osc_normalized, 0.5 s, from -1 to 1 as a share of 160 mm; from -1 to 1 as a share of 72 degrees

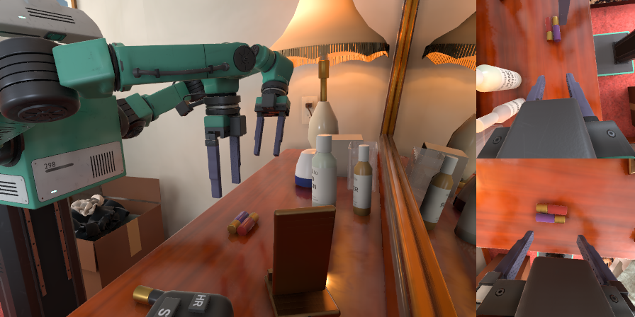R 455 50 896, 0 0 -100, 1 -100 0, 80. L 481 228 927, -1 -49 -87, -100 1 0, 38. Camera 713 -472 1076, -39 89 -22, 92 39 -5

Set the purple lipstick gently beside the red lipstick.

[-0.081, -0.081, 0.128, 0.000, 0.000, 0.000, -1.00, 0.000, 0.000, 0.000, 0.000, 0.000, 0.000, 0.04]
